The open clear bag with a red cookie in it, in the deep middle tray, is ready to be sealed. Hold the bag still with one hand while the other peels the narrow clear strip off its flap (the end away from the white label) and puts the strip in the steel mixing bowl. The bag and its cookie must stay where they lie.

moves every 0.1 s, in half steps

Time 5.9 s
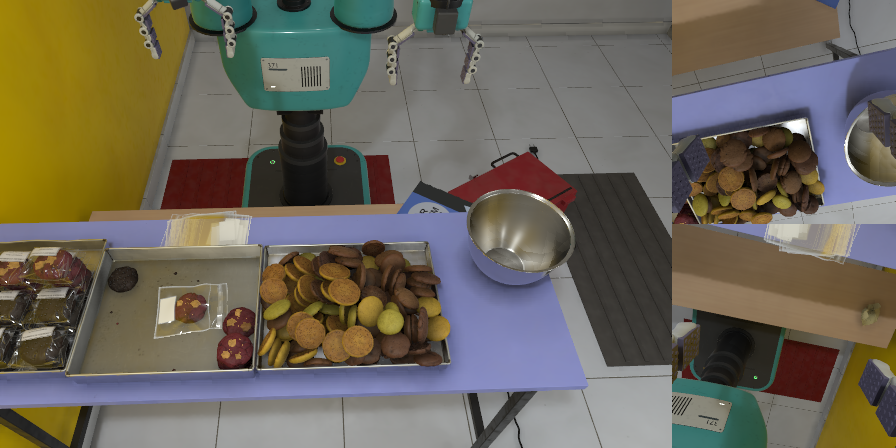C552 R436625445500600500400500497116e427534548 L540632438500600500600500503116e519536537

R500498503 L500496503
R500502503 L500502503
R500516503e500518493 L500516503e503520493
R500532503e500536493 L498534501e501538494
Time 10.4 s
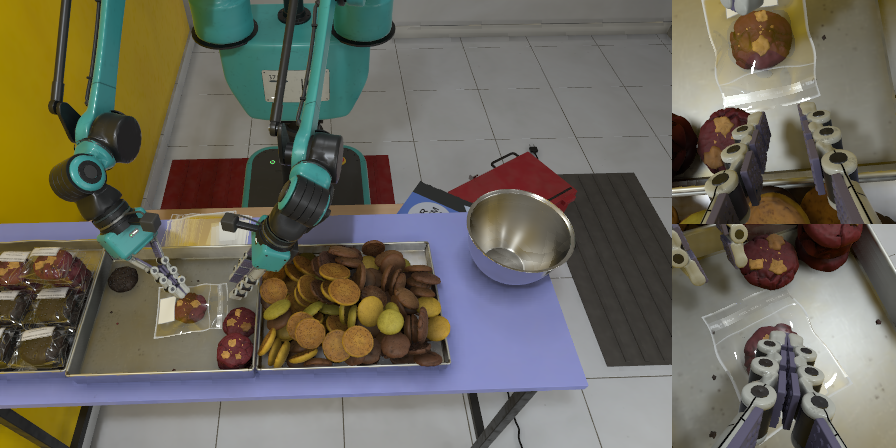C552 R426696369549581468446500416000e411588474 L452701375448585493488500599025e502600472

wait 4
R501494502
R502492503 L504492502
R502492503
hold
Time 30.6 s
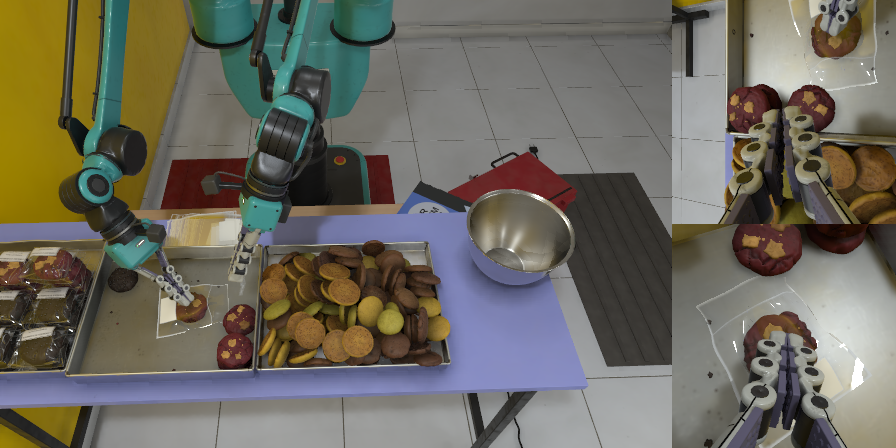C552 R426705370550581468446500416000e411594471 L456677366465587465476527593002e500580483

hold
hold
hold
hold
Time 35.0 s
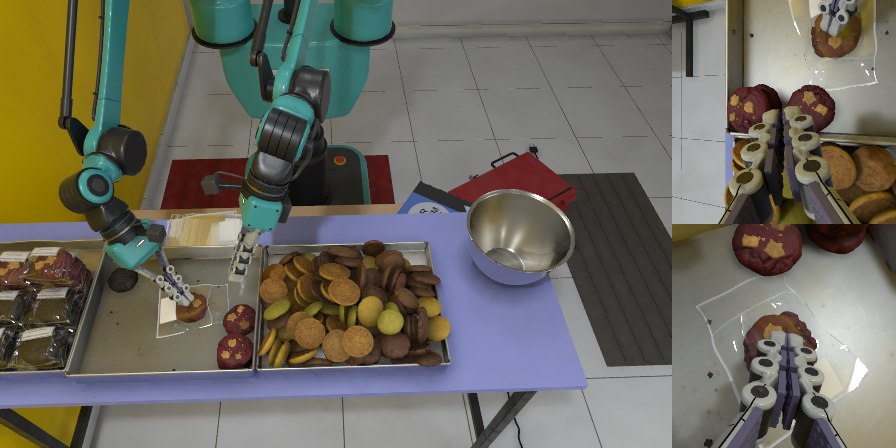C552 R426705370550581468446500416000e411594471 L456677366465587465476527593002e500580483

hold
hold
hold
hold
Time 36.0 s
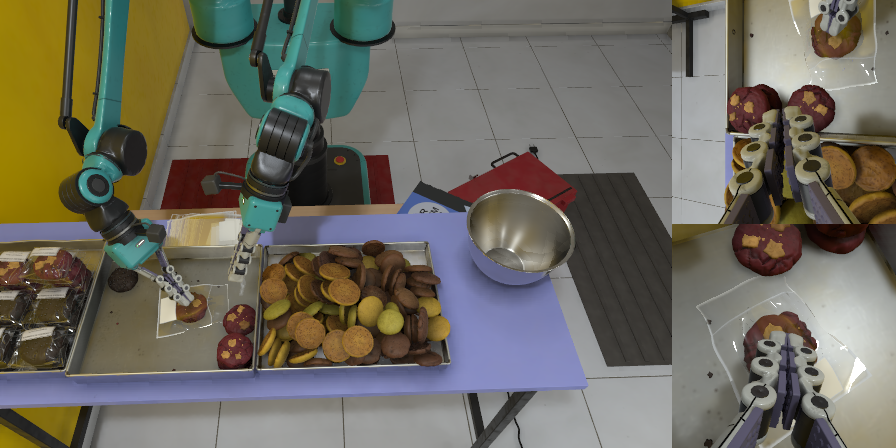C552 R426705370550581468446500416000e411594471 L456677366465587465476527593002e500580483

hold
hold
hold
hold
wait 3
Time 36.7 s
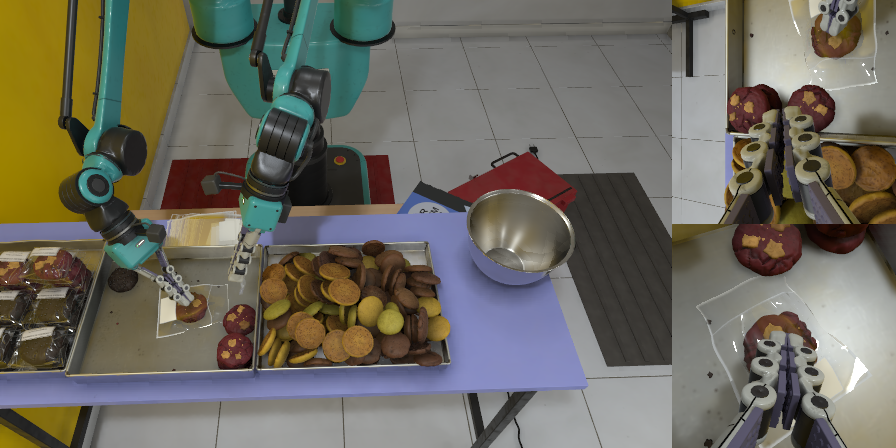C552 R426705370550581468446500416000e411594471 L456677366465587465476527593002e500580483

hold
hold
hold
hold
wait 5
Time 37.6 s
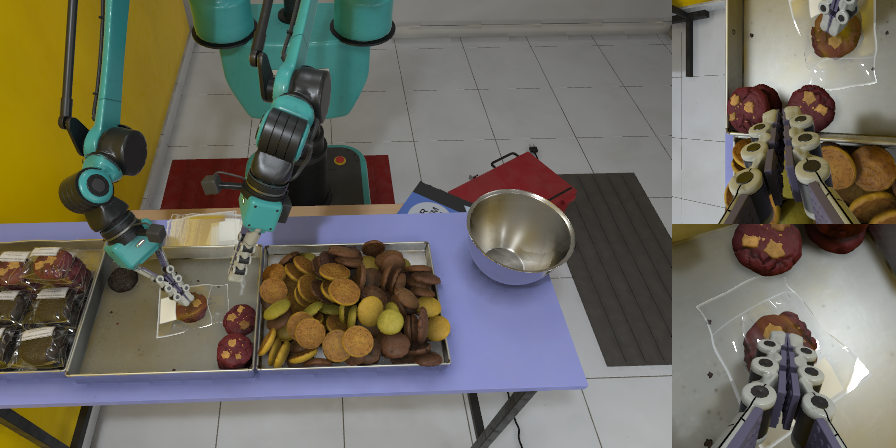C552 R426705370550581468446500416000e411594471 L456677366465587465476527593002e500580483

hold
hold
hold
hold
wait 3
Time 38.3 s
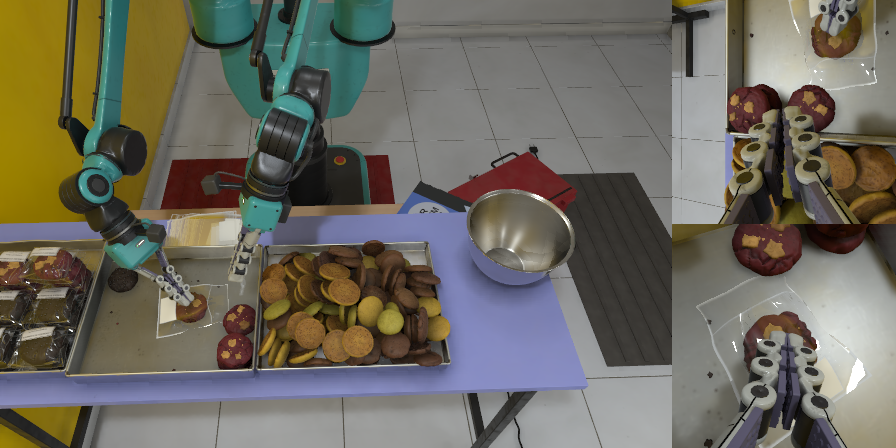C552 R426705370550581468446500416000e411594471 L456677366465587465476527593002e500580483

hold
hold
hold
hold
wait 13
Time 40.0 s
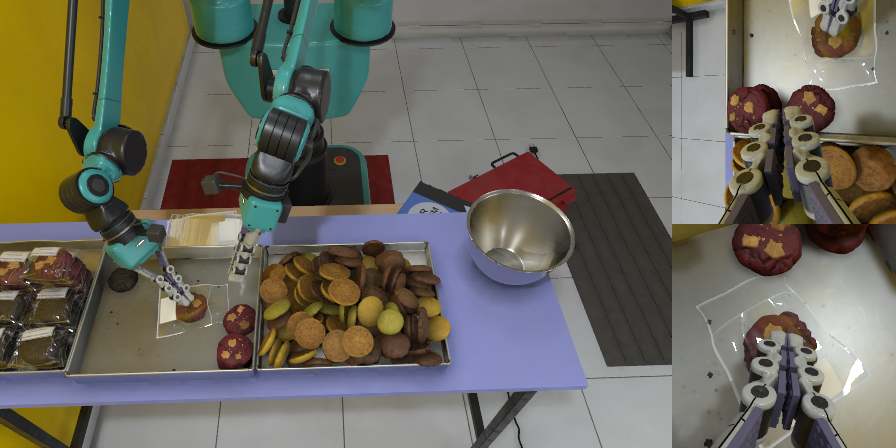C552 R426705370550581468446500416000e411594471 L456677366465587465476527593002e500580483

hold
hold
hold
hold
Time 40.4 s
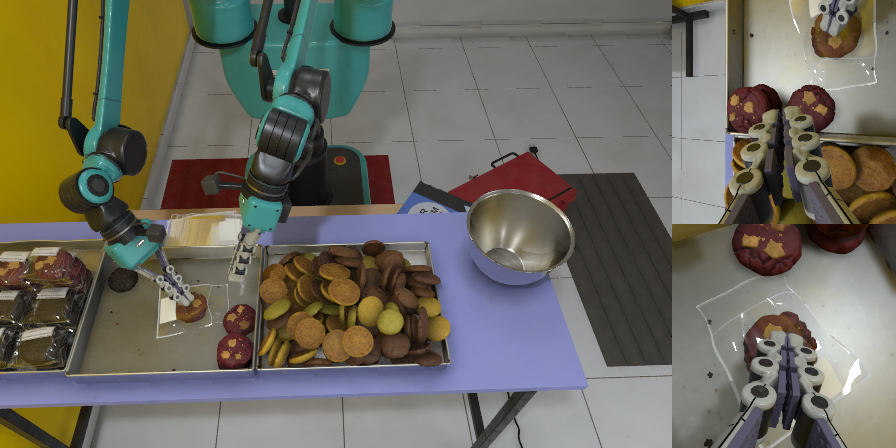C552 R426705370550581468446500416000e411594471 L456677366465587465476527593002e500580483

hold
hold
hold
hold
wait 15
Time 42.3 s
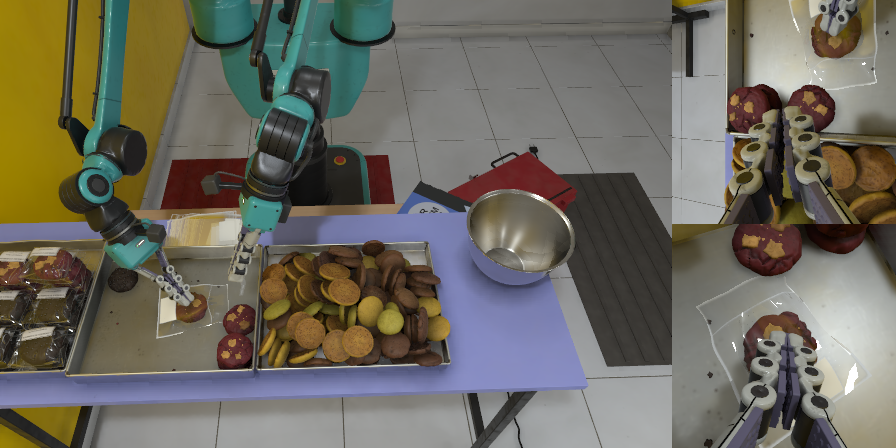C552 R426705370550581468446500416000e411594471 L456677366465587465476527593002e500580483

hold
hold
hold
hold
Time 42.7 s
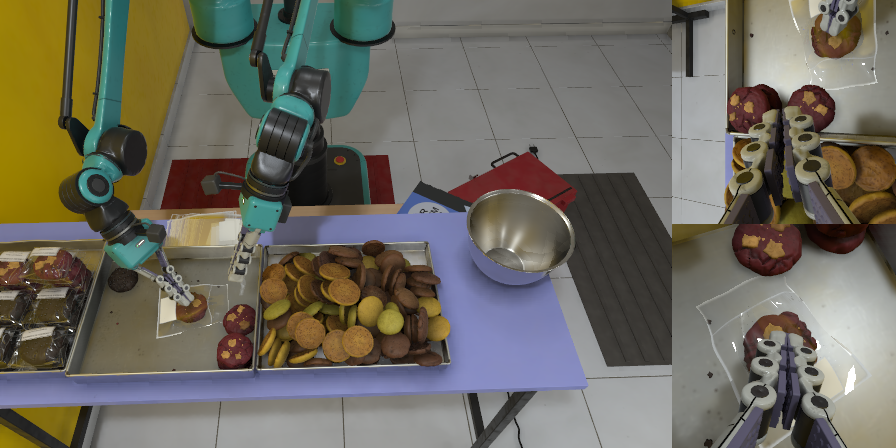C552 R426705370550581468446500416000e411594471 L456677366465587465476527593002e500580483

hold
L505496504
L527484510502500496500
L553472519504498492500
L572464525506498488500
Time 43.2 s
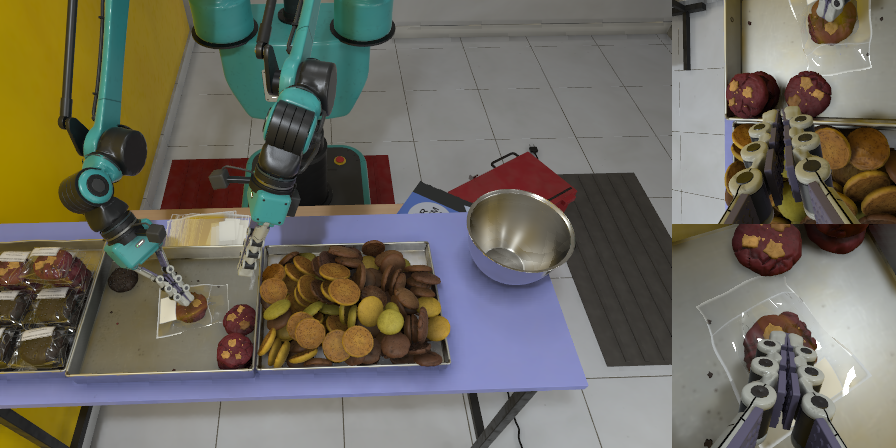C552 R426705370550581468446500416000e411594471 L462674368468588466476527593002e501577485

R500504500 L577462529506498488500
R500494500 L582460530506496488500
R498482501 L585458530506496488500
R497466502 L591456531506496488500
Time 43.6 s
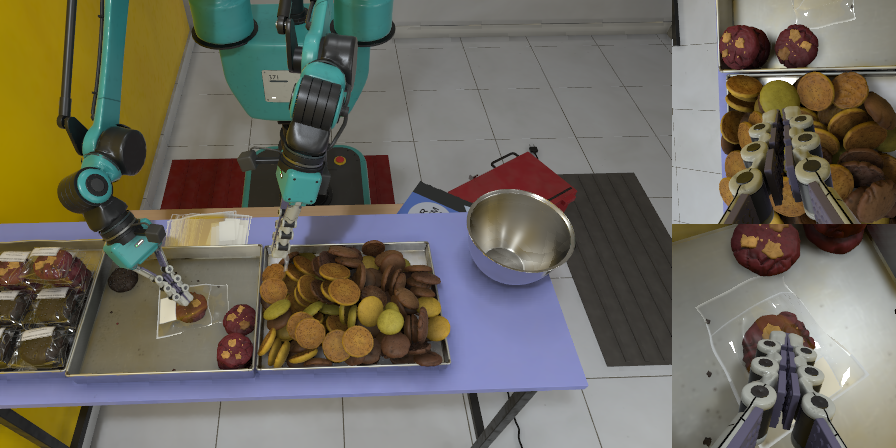C552 R425704370550581468446500416000e411593472 L477667373475592469476525594002e506570490

R496450505498502501540 L595454530507498485500
R494442509498502501540 L599456533507496485500
R491438509500500500540 L604456532507496485500
R488436511500500500540 L609458533506496488500
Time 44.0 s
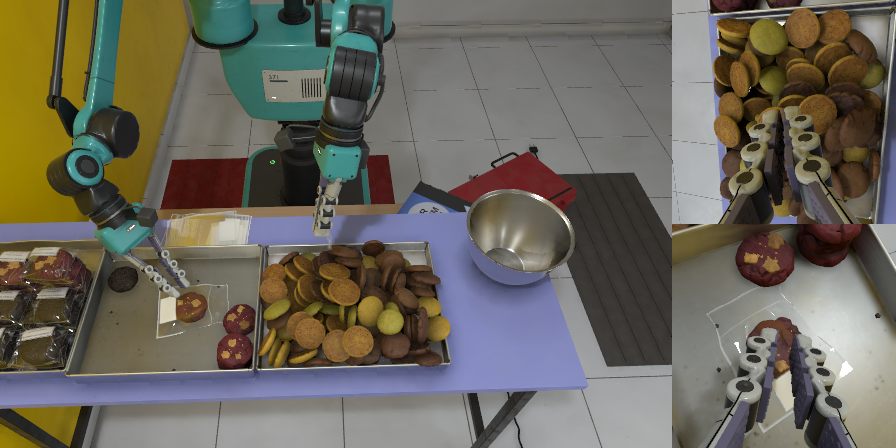C552 R424695371549581468445500416012e411587475 L492660378482594472476523594002e511564496

R486436512499500498540 L614458532506498488500
R485434513499500498524 L620458530508498487500
R483434514 L626460528507496485500
R479434515 L627466527507496485500
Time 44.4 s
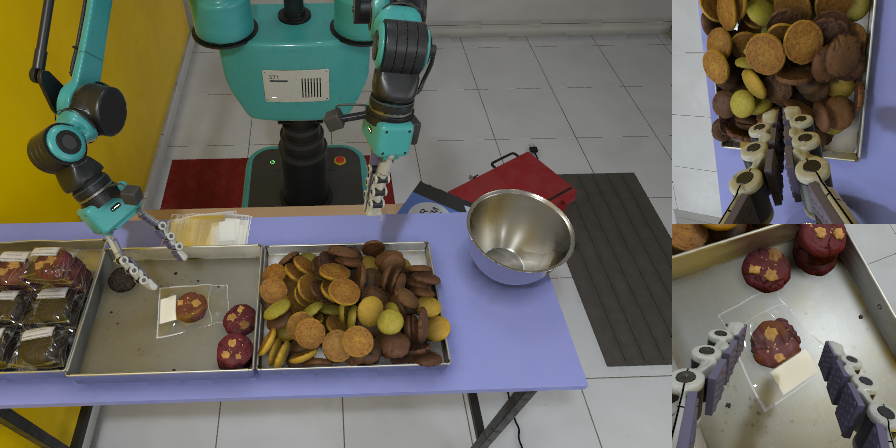C552 R421683373549581468445500416060e410579480 L516652384491597477476521595002e517560501

R477434516 L631470525507496485500
R474432519 L631476525507496485500
R477436519 L632482524507496485500
R483454514 L633492521507496485500
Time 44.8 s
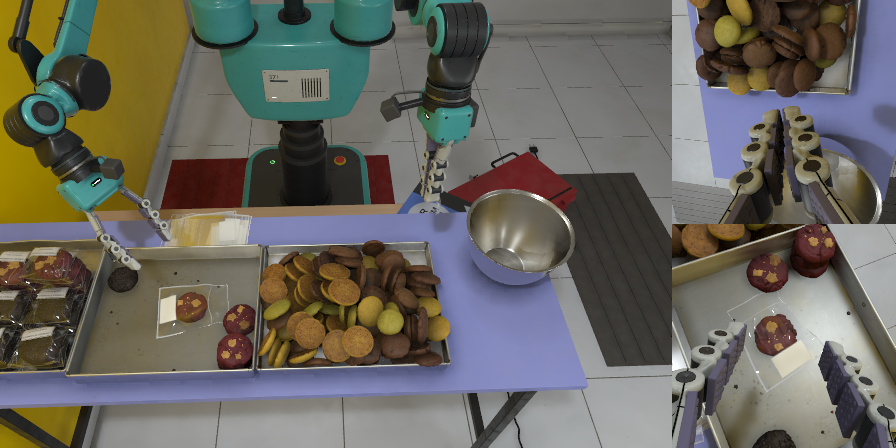C552 R417673376549581468445500416060e409573486 L537649388499598480476519595002e523559503

L633500521506496488500
L631514522505498489500
L629526523504498492500
L623540525503498493500
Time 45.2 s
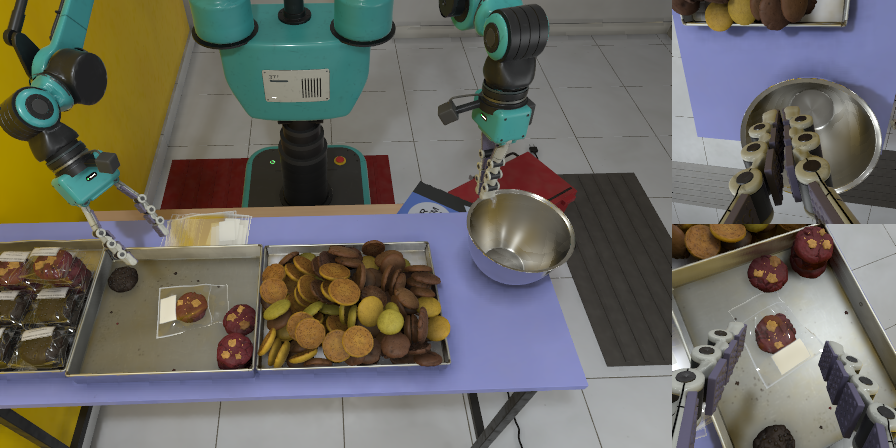C552 R416670376550581468445500416060e409571487 L564652392506599484475517595002e530561502

L615552524
L603566525
L591576521
L572584518
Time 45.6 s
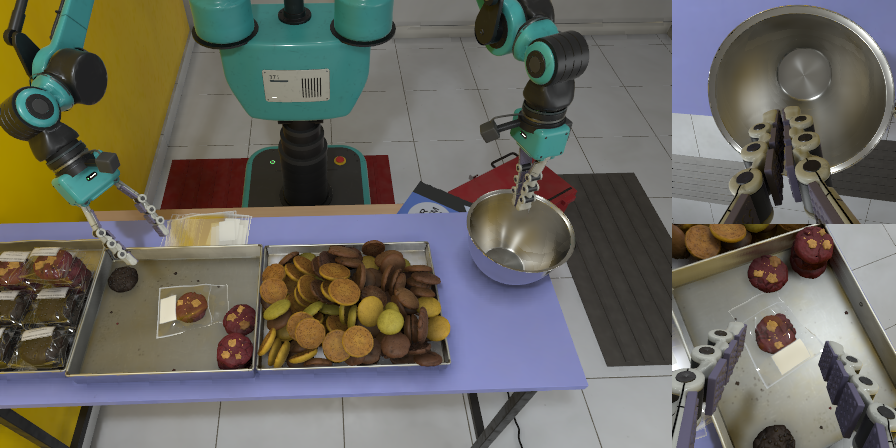C552 R416670376550581468445500416060e409571487 L582665396507598484475517595002e538565499

L555588515
L535588512
L520584508
L511578505
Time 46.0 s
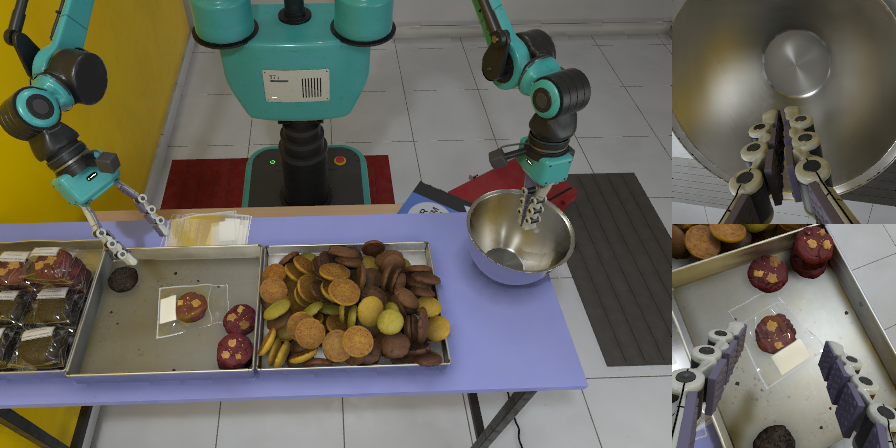C552 R416670376550581468445500416060e409571487 L589681397507598484475517595002e544572494

L505568504
L502544503
hold
hold
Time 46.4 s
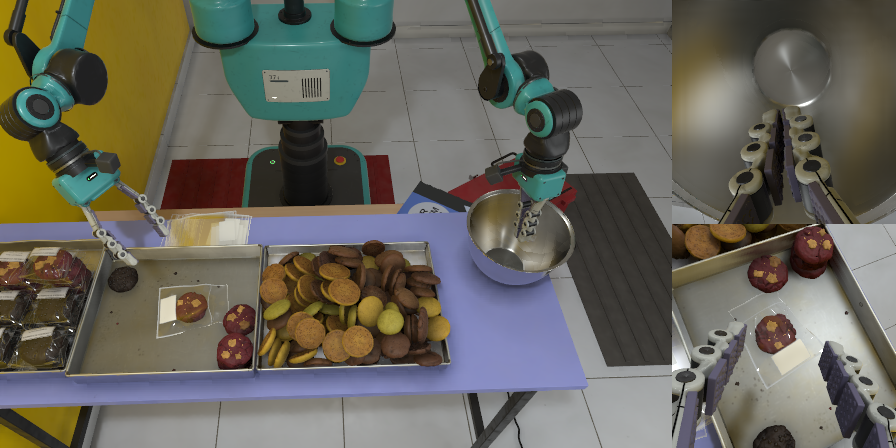C552 R416670376550581468445500416060e409571487 L589689398507598484475517595002e546576490

hold
hold
hold
L498496501
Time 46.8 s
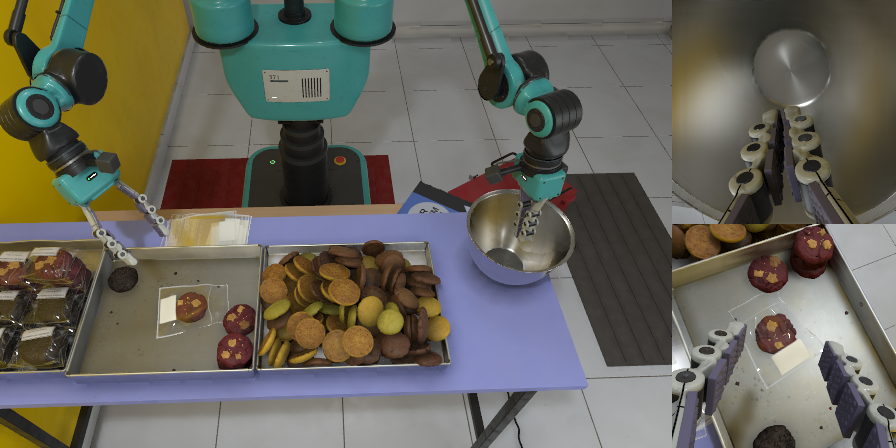C552 R416670376550581468445500416060e409571487 L589689398507598484475517595002e546577490

hold
R497498502 L497494502
hold
hold
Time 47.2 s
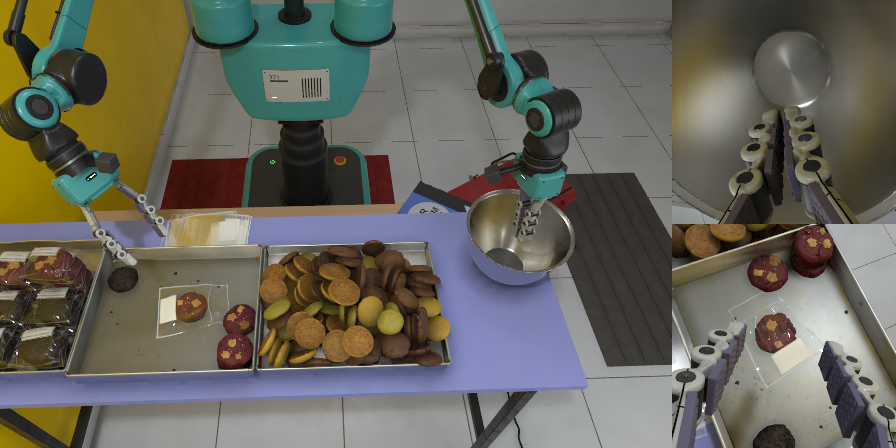C552 R416670377550581468445500416060e409571487 L589689398507598484475517595002e545576491

L498496501
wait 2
L500496503500500500540
L500496503500500500540
L500496503500500500540
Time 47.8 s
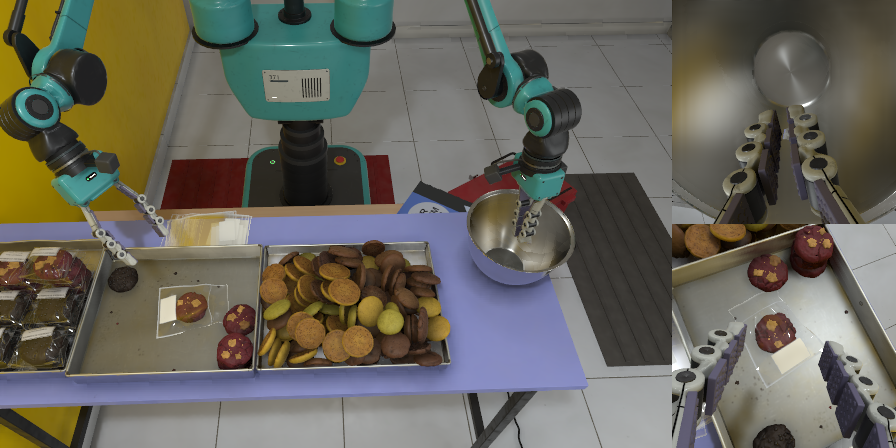C552 R416670376550581468445500416060e409571487 L589689398507598484475517595018e545576491

L500498500500500500540
L500498500500500500521
hold
L498484504
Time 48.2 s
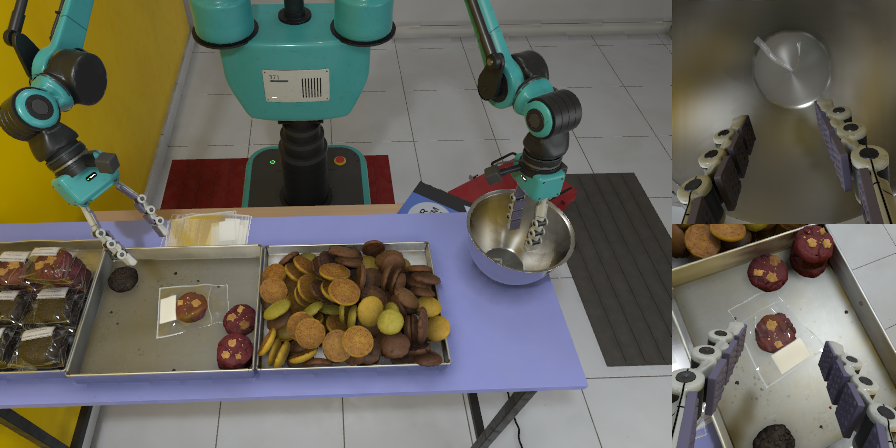C552 R416670376550581468445500416060e409571487 L589689397507599484475517595050e545577490

L497464507
L495442511
L495426511
L495416513
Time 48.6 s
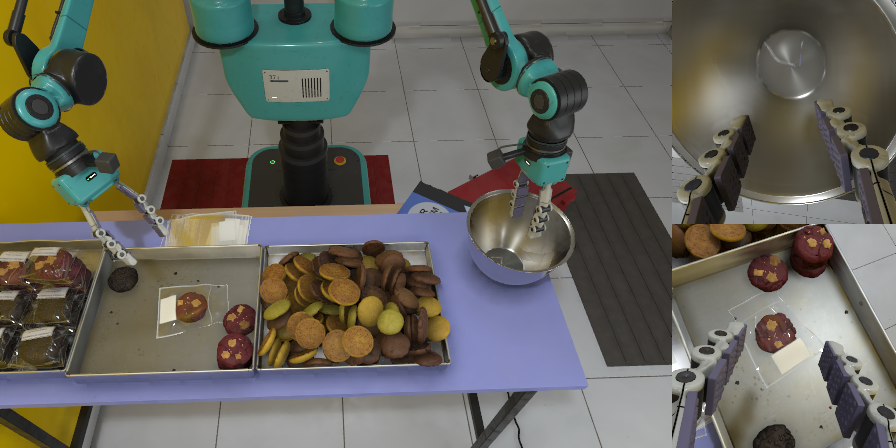C552 R416670377550581468445500416060e409571487 L588679399507599484475517595050e544572494

L495410513
L495408513
L494406512
L495408511
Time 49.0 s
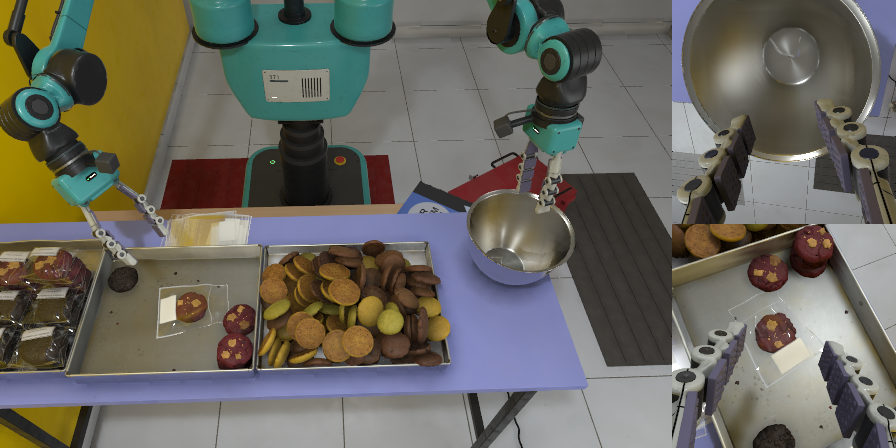C552 R416670377550581468445500416060e409571487 L587663401507599484475517595050e541565500

L495410511
L497428510
L497456507
hold
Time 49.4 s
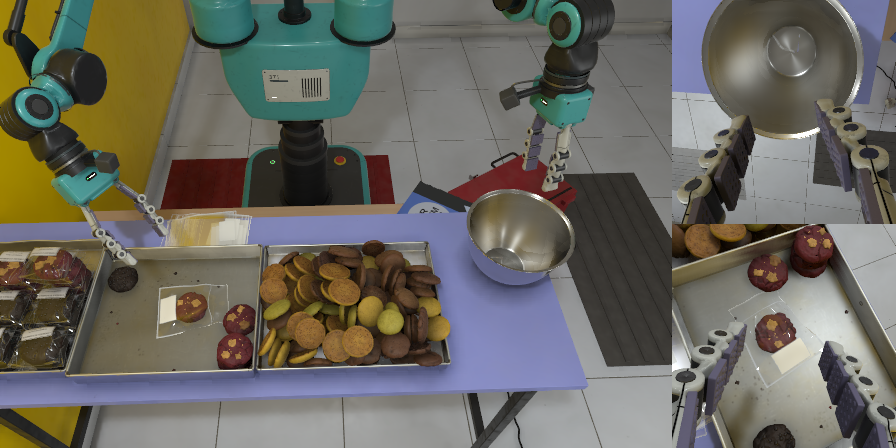C552 R416670377550581468445500416060e409571487 L587652402507599484475517595050e538560505

hold
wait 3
L501498502
hold
hold
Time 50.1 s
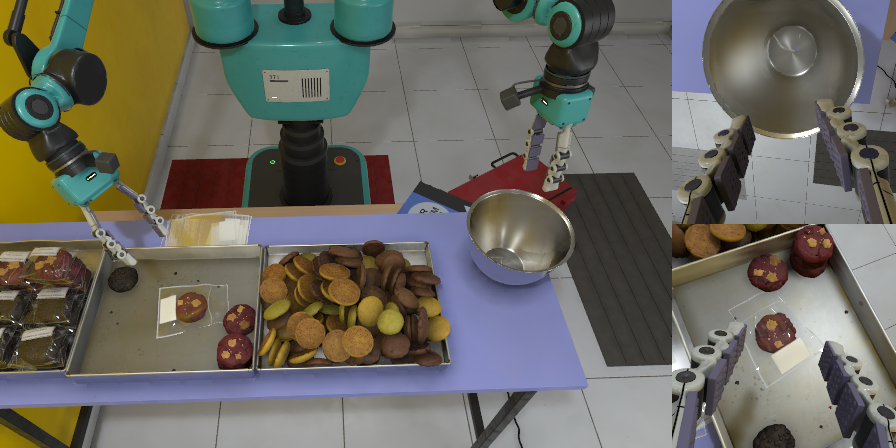C552 R416670376550581468445500416060e409571487 L587652402507599484475517595050e539560505

hold
hold
hold
hold
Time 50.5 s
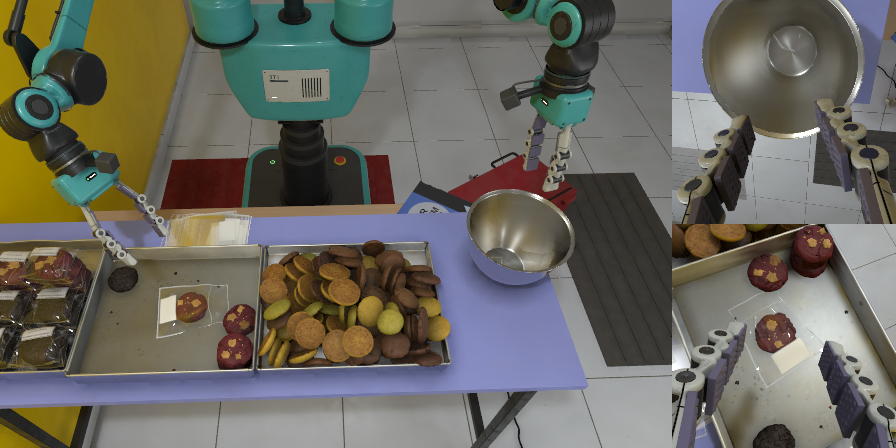C552 R416670376550581468445500416060e409571487 L587652402507599484475517595050e539560505

hold
hold
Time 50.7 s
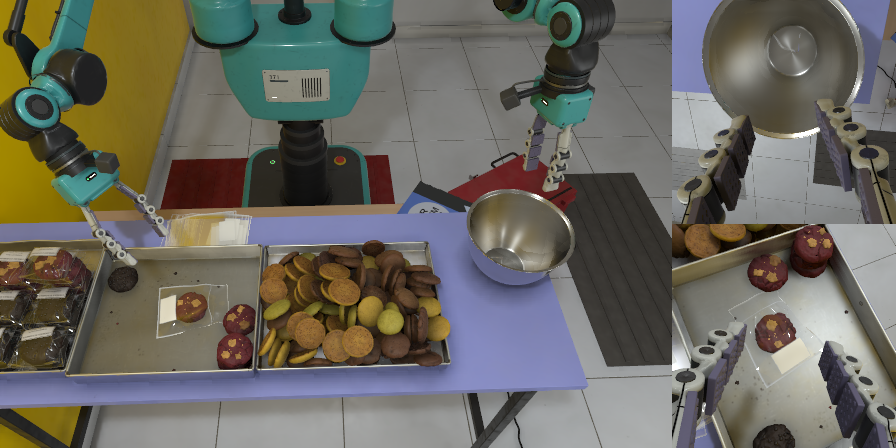C552 R416670376550581468445500416060e409571487 L587652402507599484475517595050e539560505

hold
hold
hold
L500496503
done
